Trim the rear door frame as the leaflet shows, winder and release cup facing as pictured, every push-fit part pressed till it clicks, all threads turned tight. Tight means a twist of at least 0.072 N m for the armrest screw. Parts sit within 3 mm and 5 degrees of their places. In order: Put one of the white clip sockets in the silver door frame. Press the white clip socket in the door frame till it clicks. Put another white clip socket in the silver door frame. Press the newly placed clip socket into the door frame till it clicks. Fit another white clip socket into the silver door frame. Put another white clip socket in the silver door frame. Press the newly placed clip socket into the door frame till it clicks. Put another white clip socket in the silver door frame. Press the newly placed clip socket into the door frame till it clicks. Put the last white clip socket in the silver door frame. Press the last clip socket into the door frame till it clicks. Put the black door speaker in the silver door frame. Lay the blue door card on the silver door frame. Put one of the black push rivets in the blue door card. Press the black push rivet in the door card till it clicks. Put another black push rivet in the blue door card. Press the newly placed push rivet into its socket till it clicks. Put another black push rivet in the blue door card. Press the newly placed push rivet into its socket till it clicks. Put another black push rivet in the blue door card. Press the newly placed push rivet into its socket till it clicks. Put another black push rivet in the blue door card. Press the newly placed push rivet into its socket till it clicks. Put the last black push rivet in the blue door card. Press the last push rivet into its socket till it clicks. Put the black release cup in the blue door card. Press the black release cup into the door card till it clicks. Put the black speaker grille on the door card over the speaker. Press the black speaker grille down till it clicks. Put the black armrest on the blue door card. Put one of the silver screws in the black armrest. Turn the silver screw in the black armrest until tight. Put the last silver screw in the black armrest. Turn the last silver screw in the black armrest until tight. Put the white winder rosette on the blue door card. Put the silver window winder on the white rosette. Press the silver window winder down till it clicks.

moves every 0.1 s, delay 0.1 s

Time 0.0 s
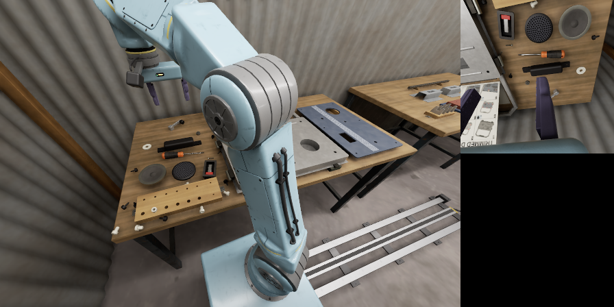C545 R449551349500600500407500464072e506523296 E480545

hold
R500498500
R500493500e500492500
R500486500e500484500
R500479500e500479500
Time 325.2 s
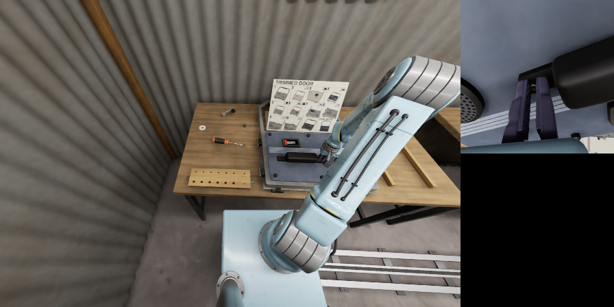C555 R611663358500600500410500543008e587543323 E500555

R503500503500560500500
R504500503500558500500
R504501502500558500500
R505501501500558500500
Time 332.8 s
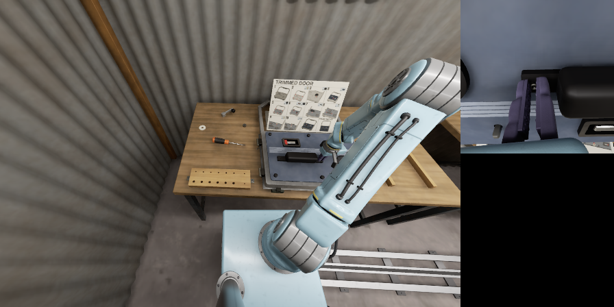C555 R611663357499600500400499504008e591543320 E500555

R502500504500559499500
R503500504500560500500
R504500503500559500500
R504500503500559500500
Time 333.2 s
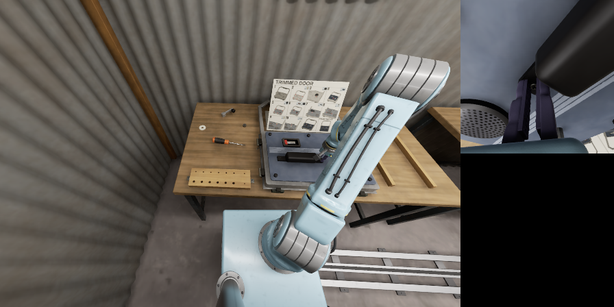C555 R611663358500600500441500581008e582543326 E500555

R505500502500559500500
R505501501500558499500
R505501500500559499500
R505501499500560499500
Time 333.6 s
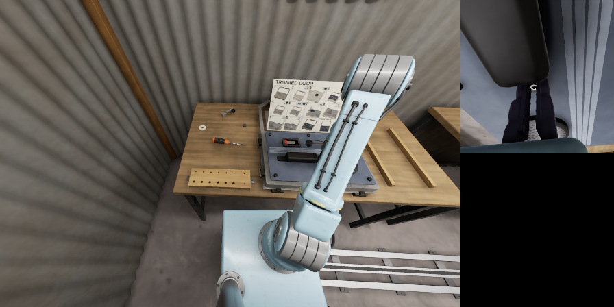C555 R612663359500600500516500599008e576545330 E500555

R505501499500558500500
R504501498500558500500
R504501497500559499500
R503501497499559499500
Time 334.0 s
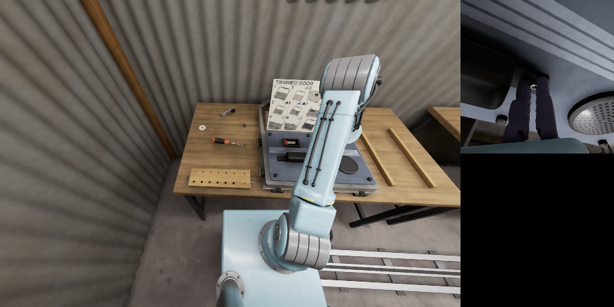C555 R613663358500600501592500540008e565549339 E500555

R502501497499559500500
R502501497500560500500
R501501497500559499500
R500501497499558499500
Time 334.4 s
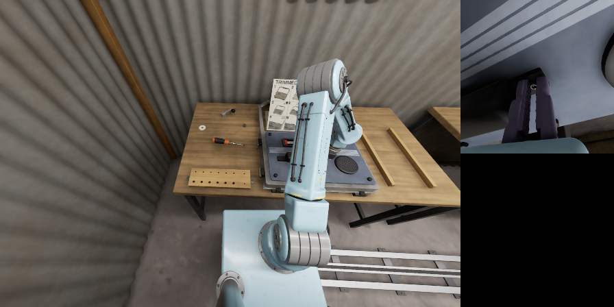C555 R613663358500600501588501453008e554557346 E500555

R500501497499560500500
R499501498500559500500
R499501499500541499500
R500501499500517499500
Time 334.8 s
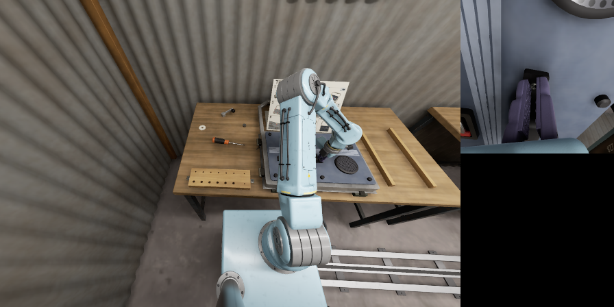C555 R613663357500600501529501404008e546566352 E500555

hold
hold
R501501499499500500510
R501500498499495500505
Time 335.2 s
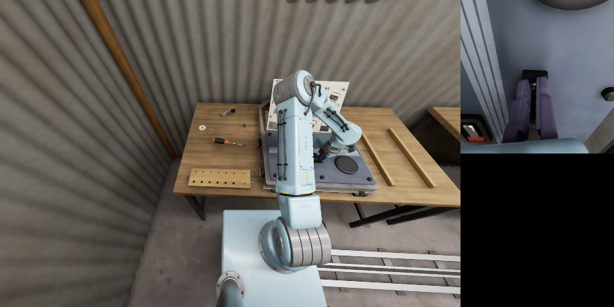C555 R613663357500600500525500403010e546566352 E500555

R502498499500475500500
R503496500500453500500
R503495501500443500500
R502496503500441500500
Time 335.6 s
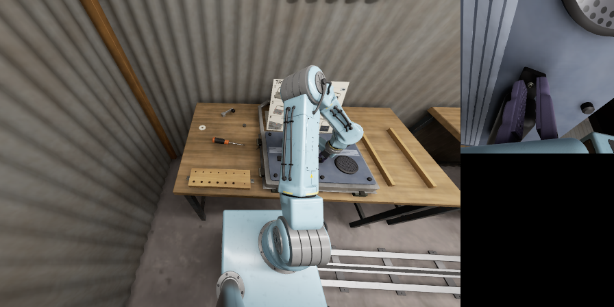C555 R614662357500600500567500426013e549562349 E500555

R502498503500441501500
R501499503500441501500
R500499503500440500500
R499499503500442500500
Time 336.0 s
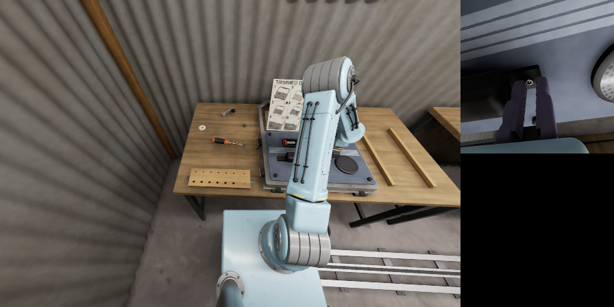C555 R614661358500600500598500519013e561551340 E500555

R499500503500442500500
R499500503500442500500
R498500502500441500500
R497500501500442500500
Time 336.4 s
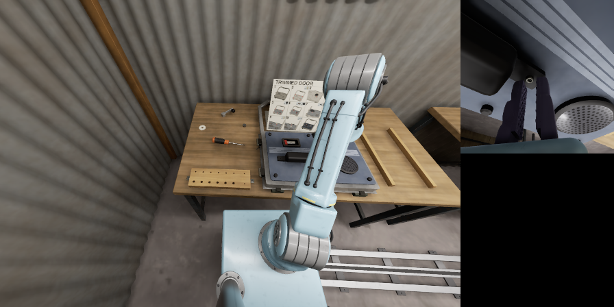C555 R614661359500600501547499588013e570546334 E500555

R497500501499442500500
R497500500499442500500
R497500500500442500500
R497500498500441500500
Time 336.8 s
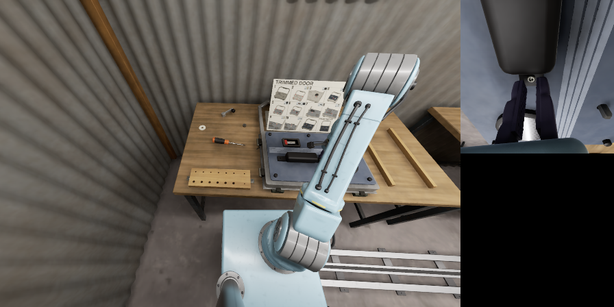C555 R612661359500600500472500596013e576544329 E500555

R497500498500441500500
R498499498500442500500
R499499498500441500500
R499500497500441500500
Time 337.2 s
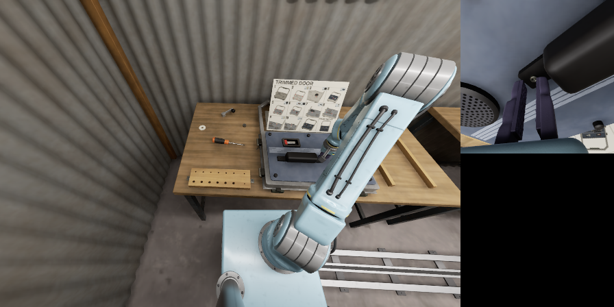C555 R611661358500600500407500538013e584542323 E500555

R500501497500442500500
R500500497500442500500
R501500497500442500500
R502500497500442500500
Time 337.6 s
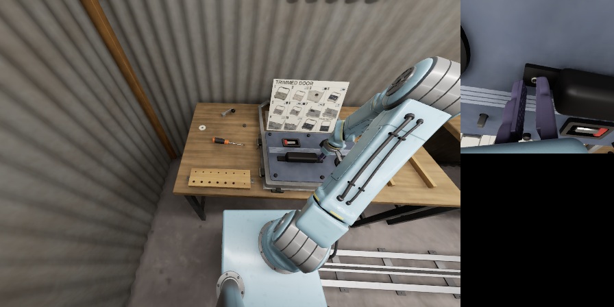C555 R611661357500600500413500450013e593542317 E500555

R502500498500442500500
R502500499501441500500
R503500499501442500500
R504500499500442500500
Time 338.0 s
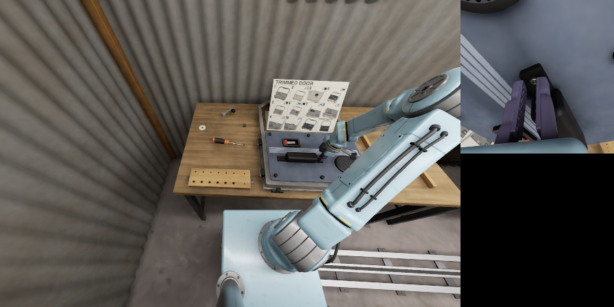C555 R613661356500600501495501400013e603544309 E500555

R503501501500442500500
R502503502500444500500
R501504501500445500500
R501505502500446500500e523515488
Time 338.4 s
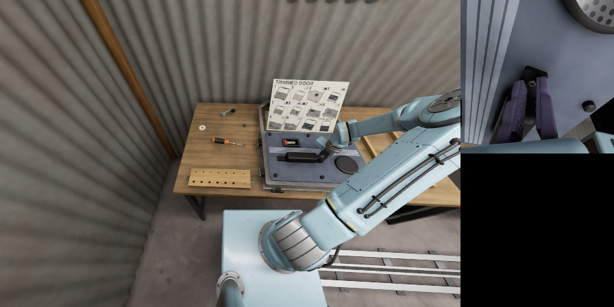C555 R614662357500600500573500431013e611548305 E500555

R501504501500463500500e521514489
R501502501500486500500e510507494
hold
hold
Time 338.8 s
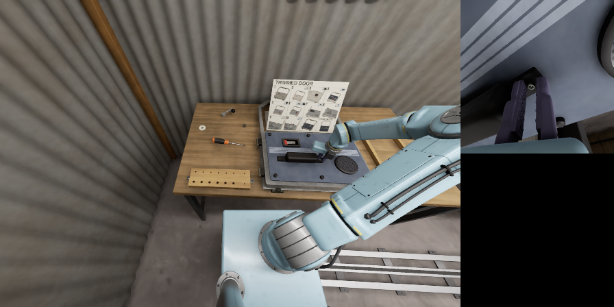C555 R614663357500600500592500460013e617552302 E500555

R500500500500501500487
R499500501
hold
R500500500500504500500
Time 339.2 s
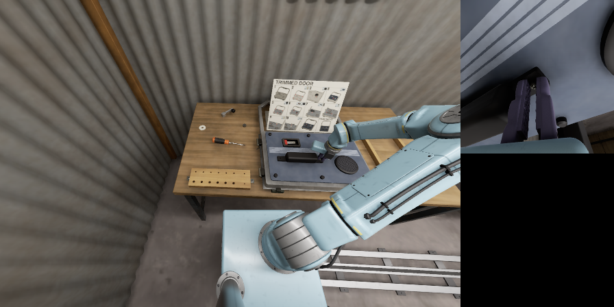C555 R613663357500600500591500459008e616552303 E500555

R500500499500523500500e488492508
R500500498500543500500
R499500499500553500500e481489513
R499500499500555500500
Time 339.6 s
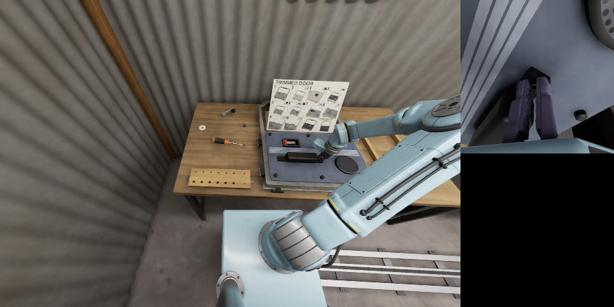C555 R613663357500600500557500418008e610548307 E500555

R498500500500556500500
R498500500500559500500
R498500501500558500500
R498500502500559500500
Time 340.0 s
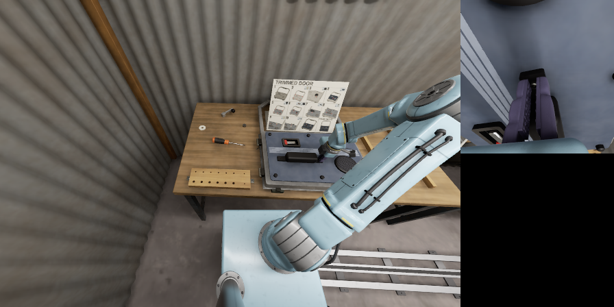C555 R612663357500600501473500404008e603545312 E500555

R498500502499558500500
R499500503499559500500
R499500504500560500500
R500500504500558500500
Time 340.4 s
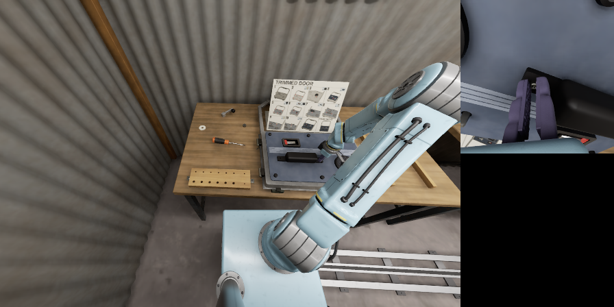C555 R611663357500600500408500461008e595543317 E500555

R501500504500559500500
R501500504500559500500
R502500504500559499500
R503500504500558499500
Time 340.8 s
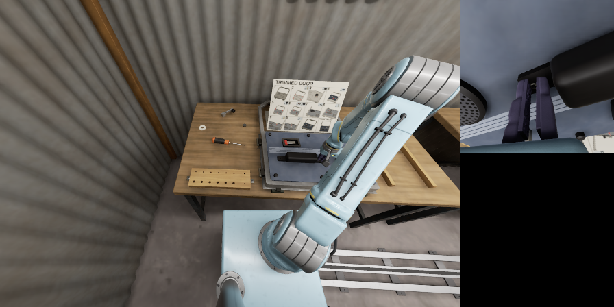C555 R611663358500600500412500547008e586543323 E500555

R504500503500558500500
R504500503500559500500
R504500502500560499500
R504501500500558499500
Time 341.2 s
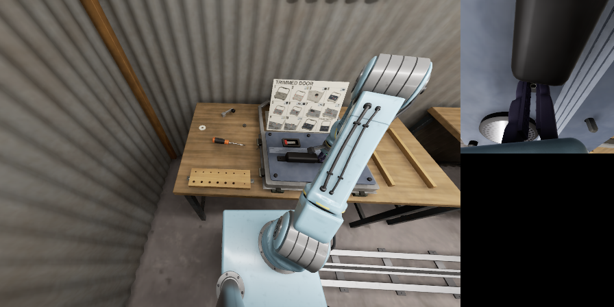C555 R612663359500600500481500598008e578544329 E500555

R503501500500559500500
R503501499500559501500
R502501499500560500500
R501501499500560500500
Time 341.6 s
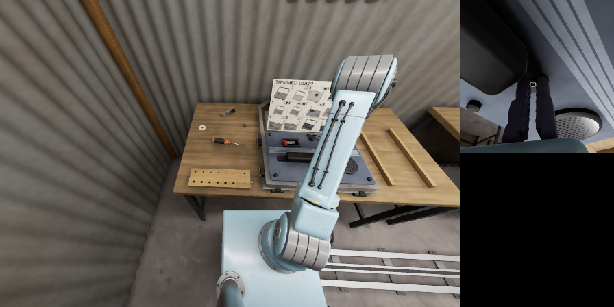C555 R613663358500600500565500576008e569547336 E500555

R501501500500559500500
R501501500500558500500
R501501500500559499500
R501501499501559499500
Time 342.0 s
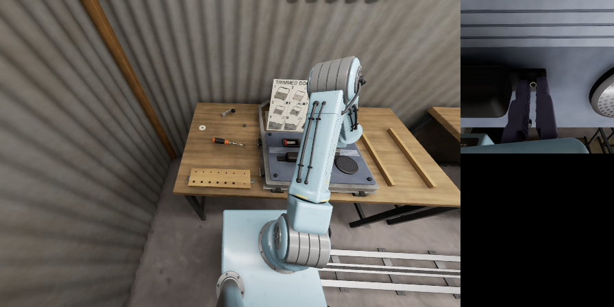C555 R613663358499600500600501508008e562551341 E500555

R501501498501559499500
R500501498500559500500
R500501498499560500500
R500502498499559499500
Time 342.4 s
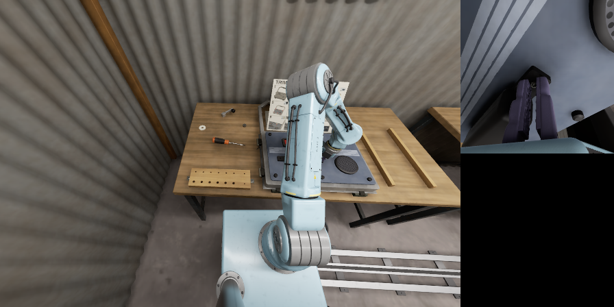C555 R613663357499600500560501420008e550561349 E500555

R499502498499559499500
R498502499500557499500
R498502500500542500500
R499502500500518500500
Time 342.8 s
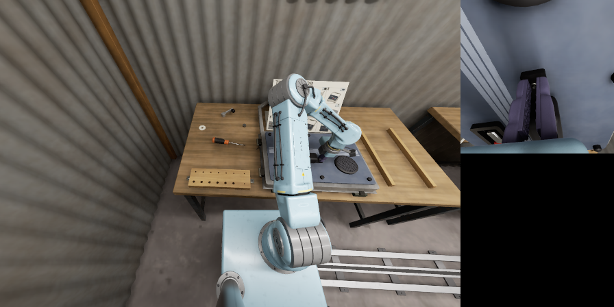C555 R612662357500600501485501401008e542571355 E500555

hold
hold
R499502500499499500507
hold
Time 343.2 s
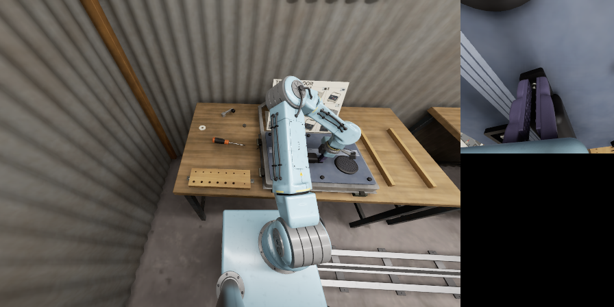C555 R612662357500600501482501402007e541572355 E500555

R499501499500500501510e499502501
R499497499500500501506e498500500
R499488499500499500500e495496498
R499474500500496500500e489493496
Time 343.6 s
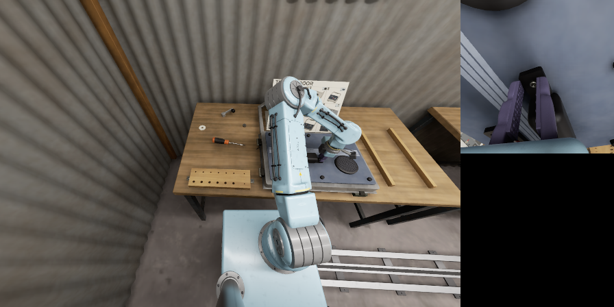C555 R612660357500600500482500402014e540572354 E500555

R496468502500491499500e485487493
R489474505499479497500e482480488
R482484507499467496500
R478491508501459495500
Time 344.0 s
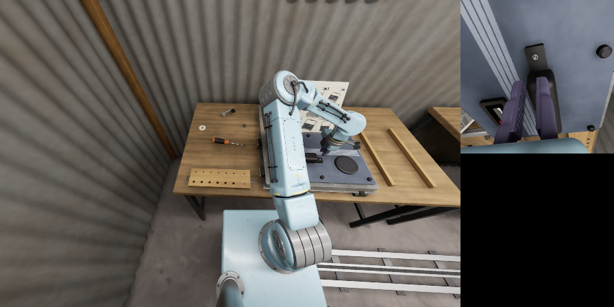C555 R608649358504600501513500401014e532564349 E500555

R476494509502455494500
R475495509503454494500
R475496510504454495500
R475495510504452496500
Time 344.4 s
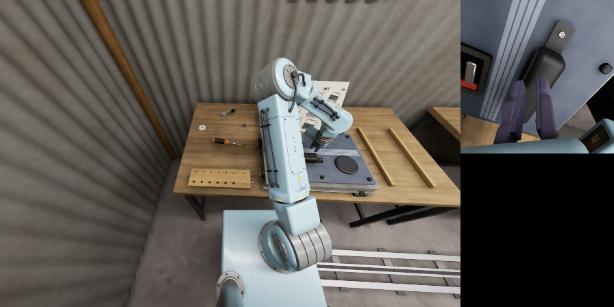C555 R597647362509599511574501432014e527551339 E500555

R476496510505453497500
R477497510506453498500
R479497508506454499500
R479498507506453500500
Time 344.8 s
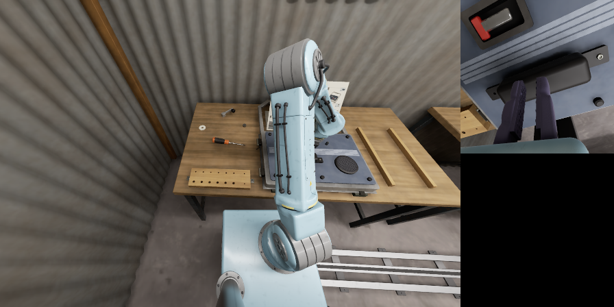C555 R587646365503598522599500488014e531541331 E500555

R480499506506453501500
R481499506506453503500
R481500505506453504500
R481500504505453505500
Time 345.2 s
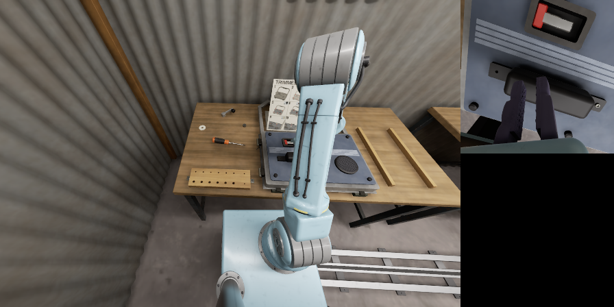C555 R578645368480595525577500563014e547534324 E500555

R481500504504453506500
R481500503503454506500
R482500502502454506500
R482499501501452506500
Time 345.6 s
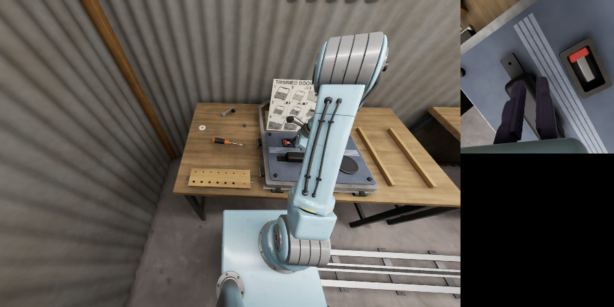C555 R570645369461591511526500597014e553535326 E500555

R483500501499453507500
R483500501498454507500
R484500501498453506500e498515517
R485500501497454505500
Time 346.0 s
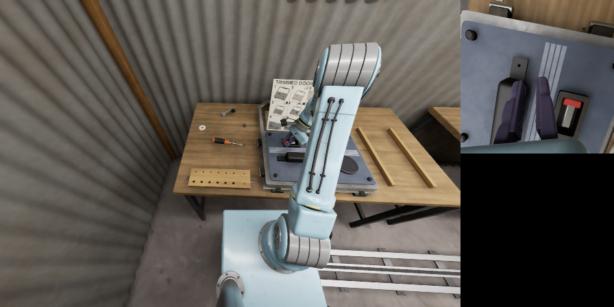C555 R562645369457587474448500585014e557542333 E500555

R485500501495454505500
R487500502494453504500
R488499502494453503500
R488500502494452502500
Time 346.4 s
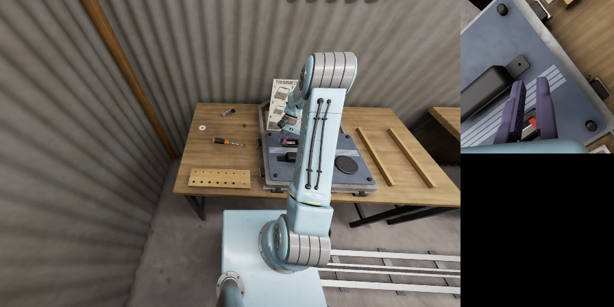C555 R556644370482581444404500530014e552548340 E500555

R489501503494454500500
R488503505494453499500
R485507507494453498500
R484512508494453497500
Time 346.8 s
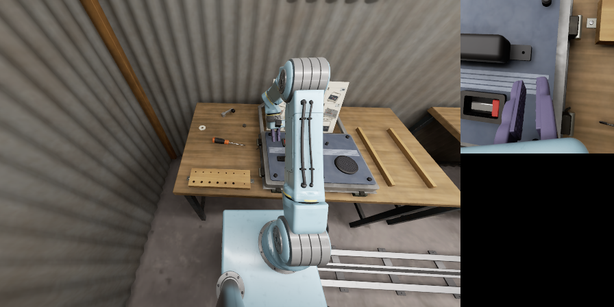C555 R552645371520576439405500469014e543551342 E500555

R482516510495453496500
R480519511496453495500
R479521513496452494500
R478521514497453494500
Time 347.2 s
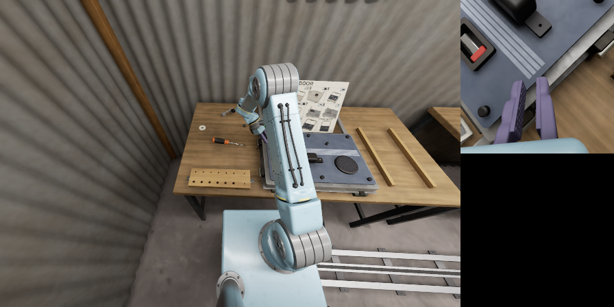C555 R542653376566568468456500410014e523556342 E500555

R477522514499454494500
R478522513500457495500
R481524511500463495500
R488526508501474497500
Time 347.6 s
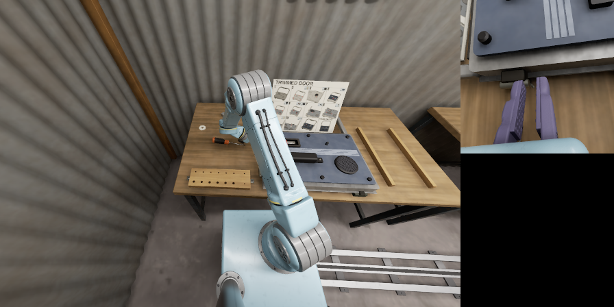C555 R533663382578561514519499402014e508560339 E500555

R495527505501484499500
R501523503501493500500
R503517501
R502508500
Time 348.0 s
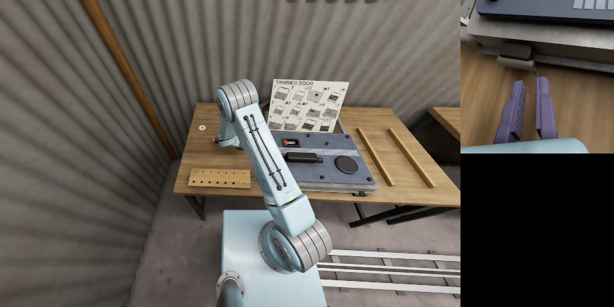C555 R532672384575560526533500406014e503566340 E500555

hold
hold
R501503500
R503505501
R505509501
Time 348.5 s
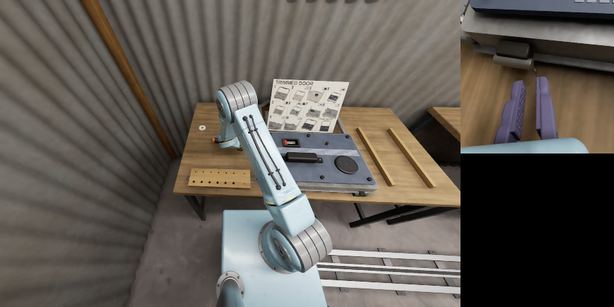C555 R532674384575560526533500406014e503568342 E500555

R506511501
R505509501
R504506501
R503504501
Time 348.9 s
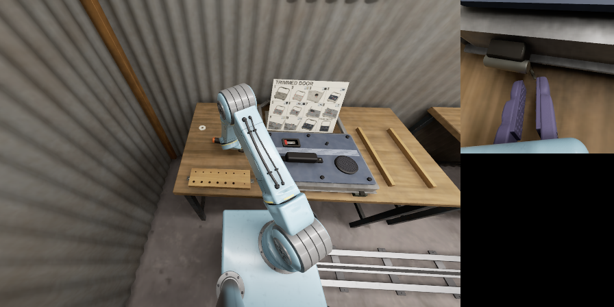C555 R534678384575560526533500405014e503571343 E500555

R503503502
R505504502
R507505502
R507505502
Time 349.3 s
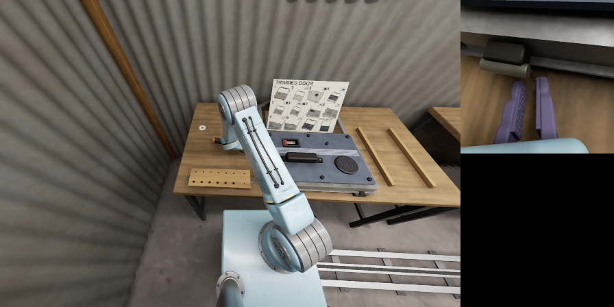C555 R537680385575560526533500406014e504573345 E500555

R506505502
R505504501
R503502501
R501501500
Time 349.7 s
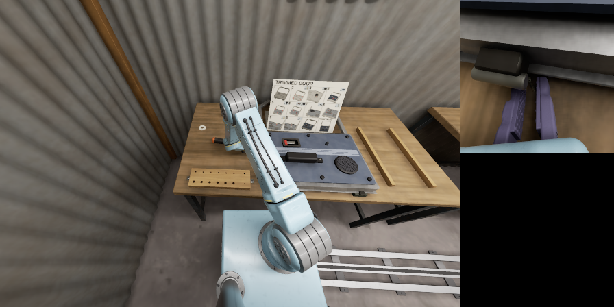C555 R539681386575560526533500406014e505574346 E500555

R500502500
R500502500
R500503500
hold
R500503500499500500486
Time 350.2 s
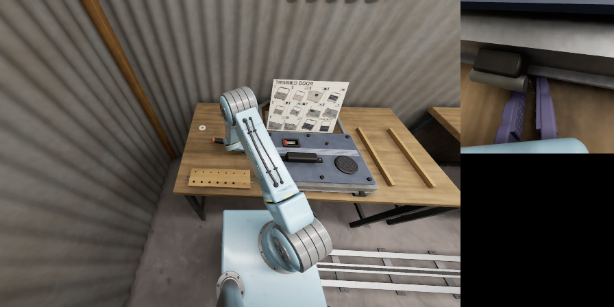C555 R539682386575560527533501406014e505575346 E500555

hold
hold
hold
hold
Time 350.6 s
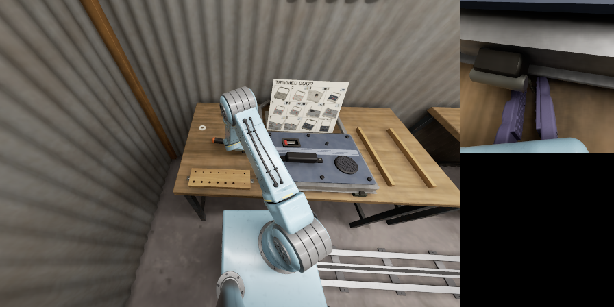C555 R539682386576560526533500405014e504575346 E500555

hold
hold
hold
hold
hold
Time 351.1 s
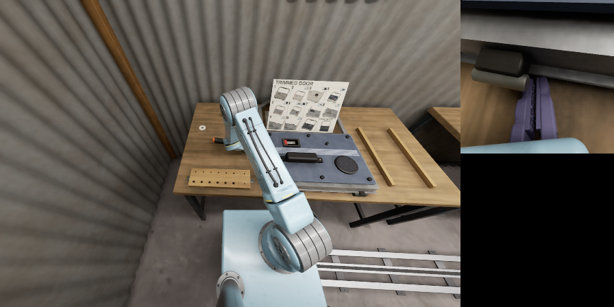C555 R539682387576560526533500406003e504575346 E500555

R500502499
R497501498
R491500497500500500500
R485498495
R482498494
R482498494
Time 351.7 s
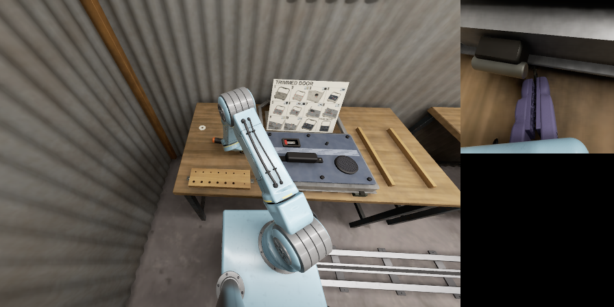C555 R534681385575560527533500406003e502574344 E500555

R486499496
R491499498
R496500499
hold
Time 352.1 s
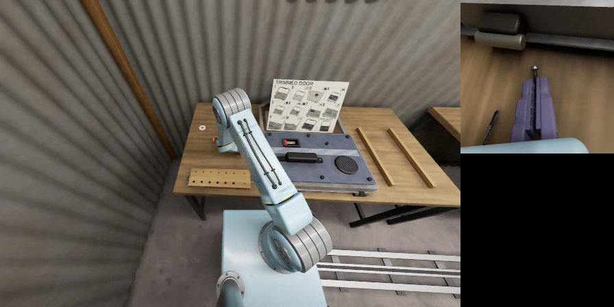C555 R529681383576560526533500406003e499574343 E500555

hold
R500500500
R500499500
R500493500
R500486500500502500500
